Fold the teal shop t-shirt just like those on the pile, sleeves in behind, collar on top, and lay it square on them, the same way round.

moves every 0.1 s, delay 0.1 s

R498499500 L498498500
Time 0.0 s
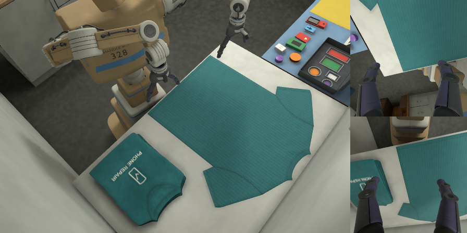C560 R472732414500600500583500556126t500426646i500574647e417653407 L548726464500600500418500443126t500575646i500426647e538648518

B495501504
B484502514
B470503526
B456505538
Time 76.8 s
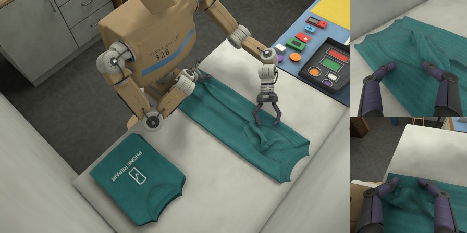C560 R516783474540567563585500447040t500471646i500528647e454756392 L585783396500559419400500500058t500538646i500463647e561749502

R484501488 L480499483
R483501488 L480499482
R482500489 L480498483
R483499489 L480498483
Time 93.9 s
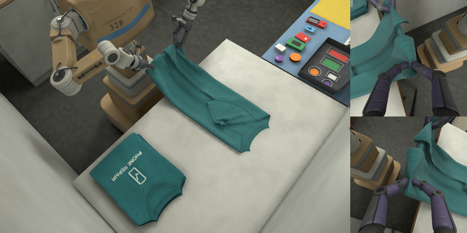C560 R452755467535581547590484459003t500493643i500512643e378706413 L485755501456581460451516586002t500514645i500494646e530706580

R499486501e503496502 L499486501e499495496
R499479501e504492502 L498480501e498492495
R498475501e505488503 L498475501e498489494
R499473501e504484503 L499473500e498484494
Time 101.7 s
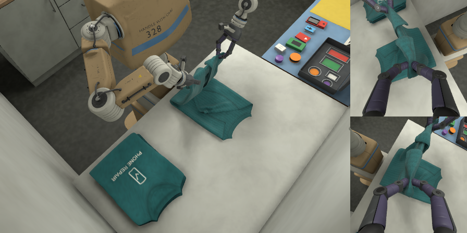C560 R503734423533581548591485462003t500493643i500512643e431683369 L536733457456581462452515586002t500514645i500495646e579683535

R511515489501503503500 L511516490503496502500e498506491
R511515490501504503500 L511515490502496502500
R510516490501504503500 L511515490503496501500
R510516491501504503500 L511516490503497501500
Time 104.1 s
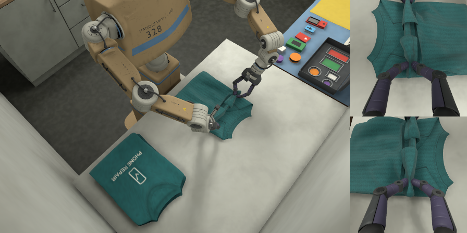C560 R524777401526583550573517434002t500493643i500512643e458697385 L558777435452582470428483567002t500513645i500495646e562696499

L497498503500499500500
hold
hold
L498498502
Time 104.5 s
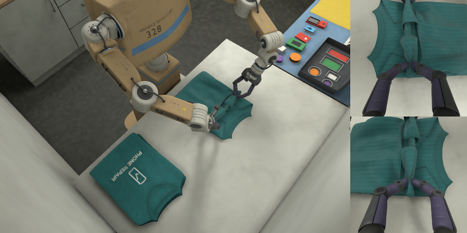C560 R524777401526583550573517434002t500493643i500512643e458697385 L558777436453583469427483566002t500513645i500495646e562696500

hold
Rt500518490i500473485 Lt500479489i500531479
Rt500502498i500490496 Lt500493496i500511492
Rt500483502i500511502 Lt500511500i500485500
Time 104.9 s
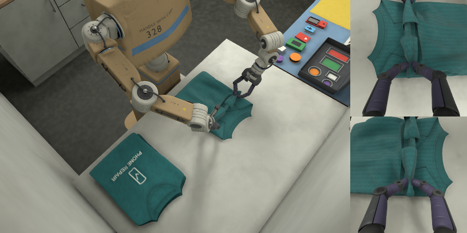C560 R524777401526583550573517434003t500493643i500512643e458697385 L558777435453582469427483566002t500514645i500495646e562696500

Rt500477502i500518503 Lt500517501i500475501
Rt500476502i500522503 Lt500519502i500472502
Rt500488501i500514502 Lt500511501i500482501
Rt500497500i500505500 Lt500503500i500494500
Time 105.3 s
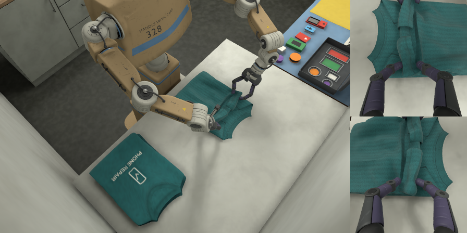C560 R524777401526583550573517434043t500469646i500529646e458697385 L558777436452582469427483566042t500531646i500472647e562696500

Rt500501500
Ri500499500
Li500501500
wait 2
R500499501 L498499501
R502499499499500499500 L500499500499500499500
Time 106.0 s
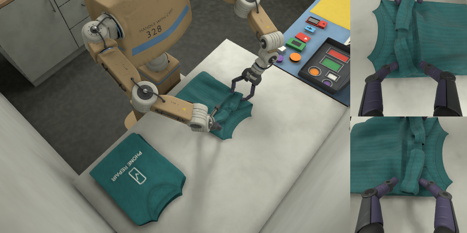C560 R524777401526583550573517434046t500469646i500531647e459697386 L558777435452582469427483566046t500532646i500469647e562696499

R505499496498500498500 L503499497498500497500
R508500493497500496500 L505500495497500496500
R510500491496500495500 L507500494496500495500
R511500491496500495500 L508500493496500495500e498500499
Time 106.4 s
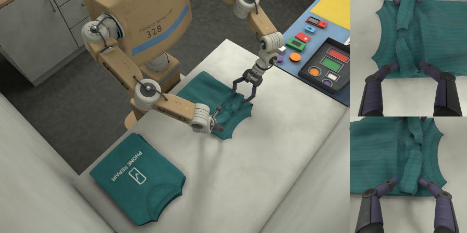C560 R528778398529583547574512433046t500469646i500531647e461697388 L560778433456583467427488567046t500532646i500469647e561696498

R511501491495500495500 L509501492495500494500e498501498
R511501491495501494500 L510501492495500494500e496502497
R510501492495500494500 L510501492495499494500e496503496
R509502491494500494500 L510501491494499494500
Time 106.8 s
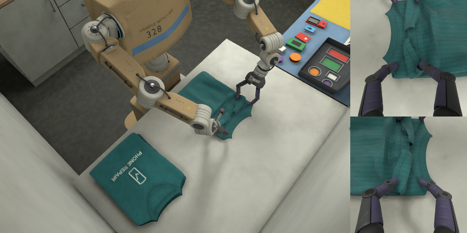C560 R533779393536584541574502433046t500469646i500531647e463697390 L565779428462584461426498568046t500532646i500469647e561697498

R510500491494500493500 L510501491494500493500
R510500491494501493500 L511500492494500492500
R510499491494501492500 L511499492494500493500
R510498491494500492500 L510499492494500493500
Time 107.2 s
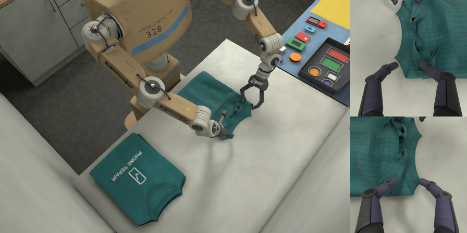C560 R539780388544583534574489433046t500469646i500531647e462699389 L571780423471583453427512567046t500532646i500469647e560698498

R510498491494500493500 L510498491494499493500
R510499492495500494500 L511498492494499494500
R511498491495500495500e508500509 L511498492495500494500
R511497491495501495500e509502511 L510498491496500495500
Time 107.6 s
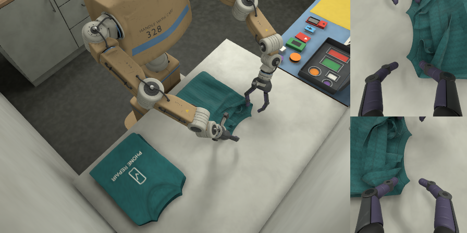C560 R544780383551581527572476435046t500469646i500531647e463699391 L576780418478581446428524565046t500532646i500469647e559699497

R510495492496501495500e510503513 L510495491496500495500
R508494492496500495500e509502513 L509492492496500495500
R506489494497500496500 L506489495497499496500
R501484499 L501485500
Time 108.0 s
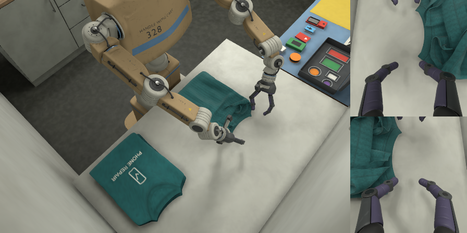C560 R550779378556579522570468437046t500469646i500531647e466699394 L582778413483580442430532564046t500532646i500469647e554700493

R498481502 L498481502
R496481502500500501500 L497480504500500501500
R495480503 L496479504
R496480504501500501500 L495480504501500501500
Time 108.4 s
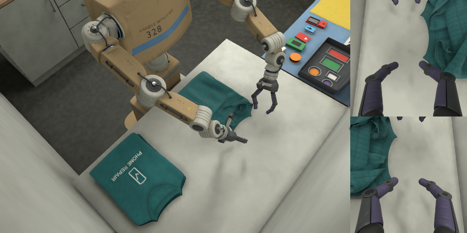C560 R550771378557579522570467437046t500469646i500531647e463695389 L582771413484579441430533563046t500532646i500469647e560695496

R496483503 L496483505
R496486503501500501500 L496486504
R496491503 L496490503
hold
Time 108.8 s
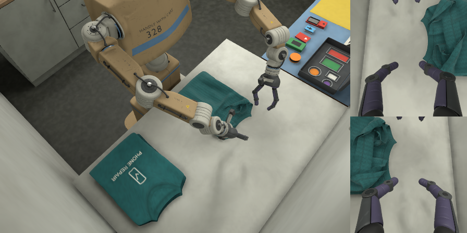C560 R550765378556580523570469436046t500469646i500531647e462692387 L582765413483580442430532564046t500532646i500469647e563692499

hold
hold
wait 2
R497497502 L497498504
hold
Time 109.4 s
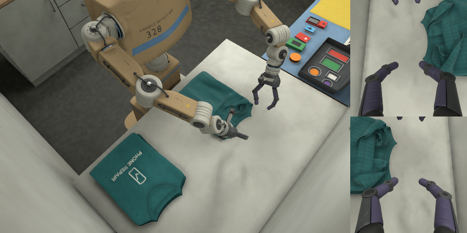C560 R550765378556580523570469436046t500469646i500531647e462692387 L582765413483580442430532564046t500532646i500469647e563692499

hold
hold
R493498502499499500500 L492500503501497502500t500506500i500494500
R488496502499498501500 L487499504501493504500t500518500i500482500
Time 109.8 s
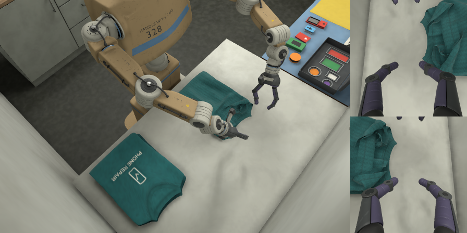C560 R549765378555580523571469437046t500469646i500531647e461692386 L581765414483580442428530563047t500532646i500468647e564693500

R483495501498497502500 L483498505501489505500t500521500i500479500
R481495501497496502500 L480498506501486506500i500483500
R479495500497496502500 L479497506501484507500
R479494500497496502500 L479497505500484507500
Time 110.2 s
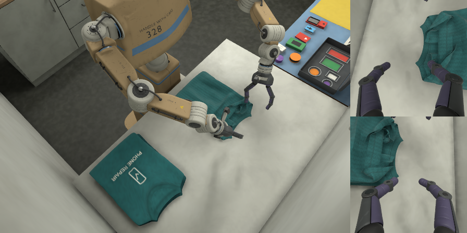C560 R542763378552582522575469441046t500469646i500531647e454690380 L573765416488580441415522547088t500553646i500448647e568698510

R479495500497495503500 L480498504500484507500
R480495500497495503500 L479498505501484507500
R480495499497495503500 L479498505501484507500e499508504
R479494499497496503500 L479499504501484507500
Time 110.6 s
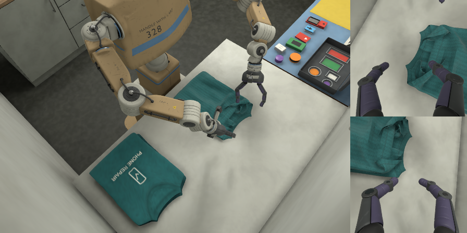C560 R533762378547585521580469448046t500469646i500531647e448688376 L565765418495580440404512525089t500553646i500447647e569704515

R479494500497496503500 L479499504501483506500
R479495500497495503500 L478499504501483506500e491518498
R479495500497495503500 L478499504500484505500e486523496
R479494500497495503500 L478500503500484504500e475536494
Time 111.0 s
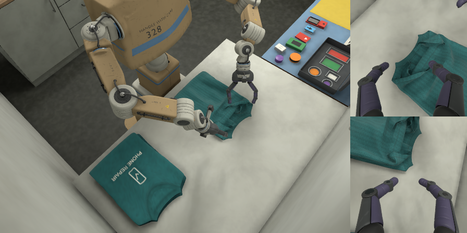C560 R524760377542588520584470455046t500469646i500531647e442686373 L556765419503580441400503500090t500553646i500447647e565711515

R477494499497495503500 L478502503500483503500e462547492
R476495500496494503500 L479505503499483501500e456547492
R475494501495493503500e490490495 L479506503499482500500e456539494
R476494502495492503500 L479506503500481499500e463528495
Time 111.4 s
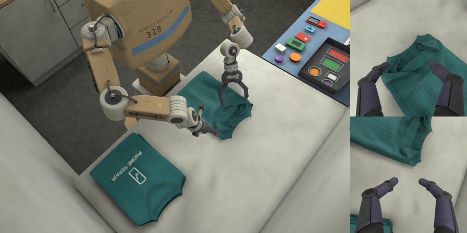C560 R514758377537591518589471465046t500469646i500531647e435682370 L548767420515580442403500475090t500553646i500447647e548730513

R477494503495490503500 L479505503500482499500e472518498
R478495504494489502500 L478505503499483499500e482511500
R479496506493488502500 L479505503499483499500e490506499
R479497507493487502500 L481506503499484499500e496501496
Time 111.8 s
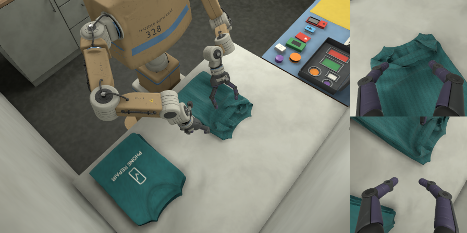C560 R504756378531594515594472482046t500469646i500531647e430679369 L539770422530580448413500450090t500553646i500447647e538736513

R483497506494488501500 L485505502499488499500e499498495
R488497505495491501500 L491503502499492499500e501498496
R490497505496492501500 L494502502499495500500e501498497
R490498506496492501500 L496502501499497500500e501498498
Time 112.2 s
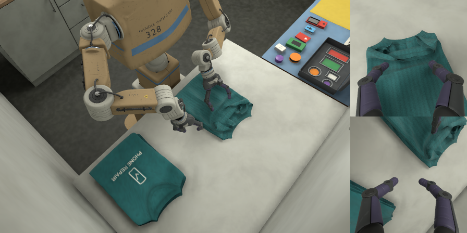C560 R498756380528595512596472499046t500469646i500531647e427677368 L535772422538579452422500438090t500553646i500447647e538736511

R487498507494490501500 L497504501500498500500
R483497508493487501500 L499505501500498500500
R481497508493485501500 L499505501
R481497509492485501500 L500506501
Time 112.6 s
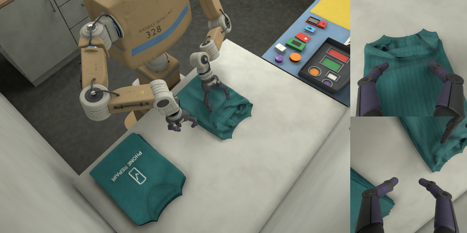C560 R491755383525597507595474519046t500469646i500531647e424676367 L534774422539579453423500436090t500553646i500447647e538735511

R481497509492486501500 L500507501
R481497509492485501500 L501506501
R481497508492485501500 L501506501
R482497508492486501500e496491500 L501506501
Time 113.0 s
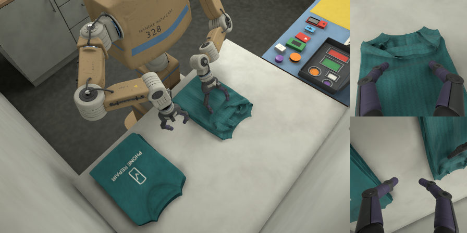C560 R483755386523597500588479543046t500469646i500531647e420675367 L534778422539579453423500436090t500553646i500447647e539734511

R481497509493485501500e496487500 L501505500e499501502
R482497508493486501500e496490500 L502504499e498502501
R488498505495491501500 L506504496e498500499
R495498503 L512504492e498499496
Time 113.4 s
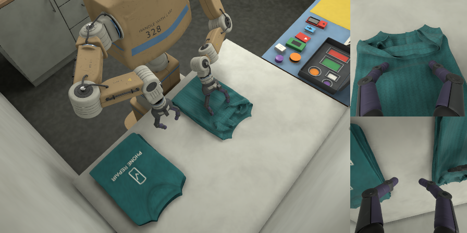C560 R476754389522597495578486560046t500469646i500531647e418671367 L536780421539579453423500436090t500553646i500447647e539735511

L514503489e497499494
L515501488e495499493
R500499502 L514499489e494499493
L515499489e495498492
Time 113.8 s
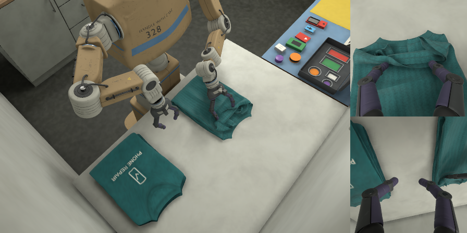C560 R476754389522598495578486561046t500469646i500531647e418670367 L542782415539579453423500436090t500553646i500447647e537734508

L515499488e495497491
L515499489499500499500e495496491
L515499489498500499500
L515499489498500498500
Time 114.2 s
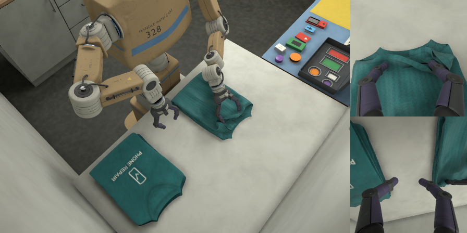C560 R476754389521598495578486561046t500469646i500531647e418670367 L549782409540579453423500436090t500553646i500447647e535733505

L515499488497500498500
L515499489497500498500
L515500489497500497500
L514499489497501497500
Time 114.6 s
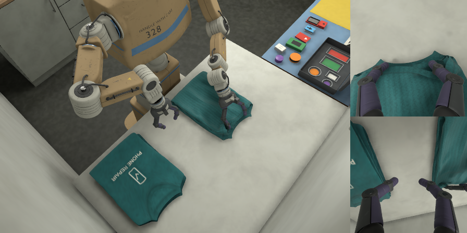C560 R476754389521598495578486561046t500469646i500531647e418670367 L555783403542575450423500436090t500553646i500447647e535729500

L514499490497500497500
L515498490496500497500
L514495491496500497500
L512491493497500498500
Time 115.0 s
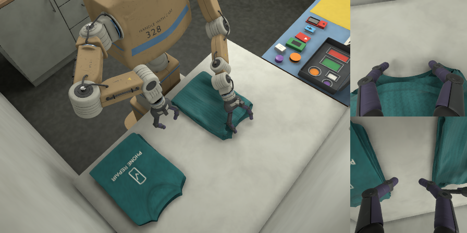C560 R476754389521598495578486561046t500469646i500531647e418670367 L562782397545571446423500436090t500553646i500447647e534726496

L508486499498500499500
L505481504
L503479506
L502480507
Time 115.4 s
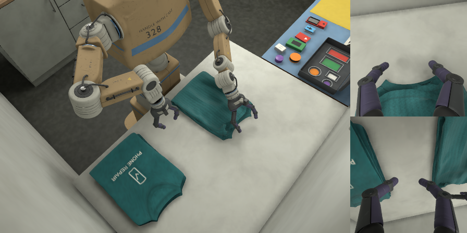C560 R476754389521598495578486561046t500469646i500531647e418670367 L564775397546570445423500436090t500553646i500447647e537726498

L502480507e510498505
L502480506
L502483505
L501488504
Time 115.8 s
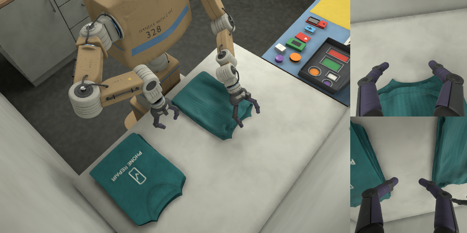C560 R476754389521598495578486561046t500469646i500531647e418671367 L565768399546570445423500436090t500553646i500447647e541726500

L500493503
hold
L500498502
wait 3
L501499501
